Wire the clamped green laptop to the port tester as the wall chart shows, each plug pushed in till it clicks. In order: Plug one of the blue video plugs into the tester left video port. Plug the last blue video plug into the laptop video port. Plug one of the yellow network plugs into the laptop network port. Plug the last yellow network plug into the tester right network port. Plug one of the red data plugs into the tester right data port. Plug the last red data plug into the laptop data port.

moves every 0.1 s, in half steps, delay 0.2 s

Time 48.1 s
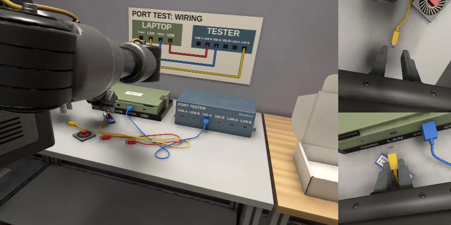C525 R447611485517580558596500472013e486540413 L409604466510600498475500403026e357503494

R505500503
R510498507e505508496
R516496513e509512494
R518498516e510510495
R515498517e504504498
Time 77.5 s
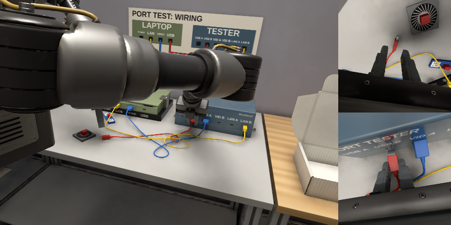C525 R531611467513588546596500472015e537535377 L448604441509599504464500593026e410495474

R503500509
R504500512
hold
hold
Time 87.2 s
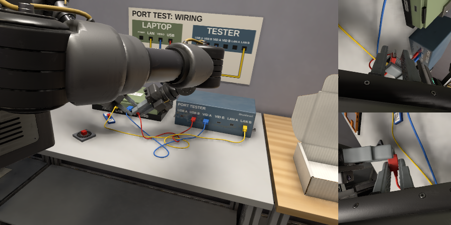C525 R476599458421561504557571542015e522535394 L474598463563571533558429541026e402507482

R502500497 L493494500
R504500493 L481484500
R505500492499502497500 L464470500
R508500491499504494500 L447462504
R506500494499508487500 L433456511
R503502502498512482500 L421452515
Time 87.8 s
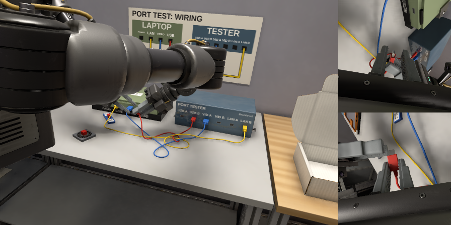C525 R477599457422562504558571541015e524536393 L471595463563571533558429541026e400504483

R498504511497516475500 L419452519
R496504514497520472500 L423458519e413464520
R496504517498524470500 L434466517e422470514
R498504518500524471500 L446470513e429476511
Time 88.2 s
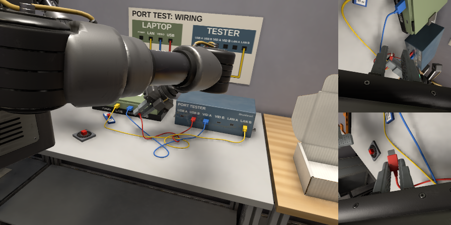C525 R477600457432573509571562534015e528536389 L454585466563570533558429541026e381494488

R497504519501524472500 L464480508e451484506
R495504518503524473500 L483490504e476494504
R495504518504526472500 Le493496500
R496504517506526473500 L500500500500500500500
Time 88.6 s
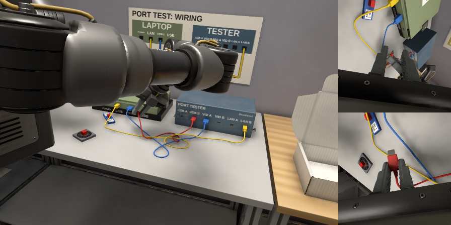C525 R476601461451585519587546520015e527535389 L444579469563570533558429541026e371491489

R496504517505526474500
R495504516506526476500
R495504518509526475500
R495504518509526475500
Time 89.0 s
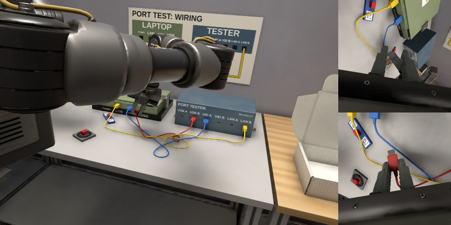C525 R476602465472591530596528504015e524533393 L443579469563570533558429541026e371492490

R497504519511526476500
R496506521512526477500
R498510522514524478500
R499512523513522480500 L500500500
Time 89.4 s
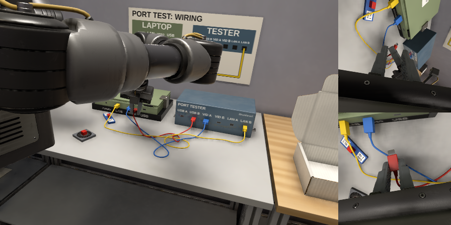C525 R475603469495592539598511487015e518533398 L443579469563570533558429541026e371492490

R501518524510518485500
R503526528505512492500
R507528526503504495500
R507524519
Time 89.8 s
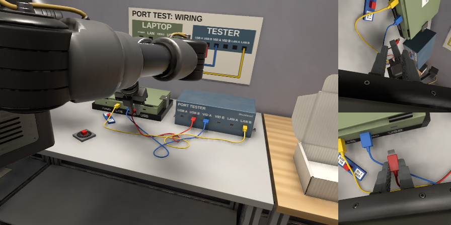C525 R475606474512588546596501473015e510535403 L443579469563570533558429541026e371492490

R504514512
R501506506
hold
hold
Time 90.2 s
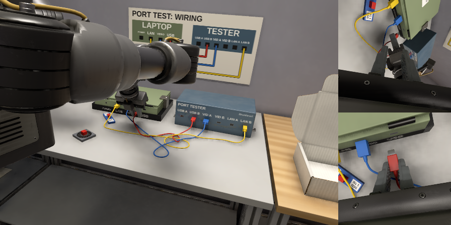C525 R476610477514587547596500472015e509537403 L444579469563570533558429541026e371492490

hold
R505498503
R510500507
R516500513
